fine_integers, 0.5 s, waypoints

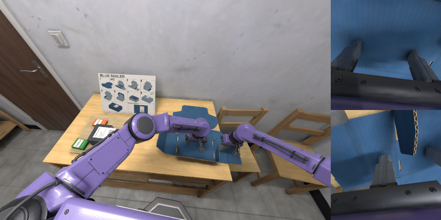R 492 -274 37, 5 20 -98, -1 98 20, 0. L 507 -113 16, 8 0 -100, -1 100 0, 94. Base. Head 9 48. Camera 124 13 730, 66 10 -74, 16 -99 0
49172,-27385,3736,-67,30786,3183,0,50655,-11250,1580,-99,30577,6,9383,0,0,0,1570,8389

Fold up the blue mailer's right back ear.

59170,-32976,1964,-101,31388,196,0,50645,-11167,569,-93,30574,57,9400,1,0,6,1571,8384
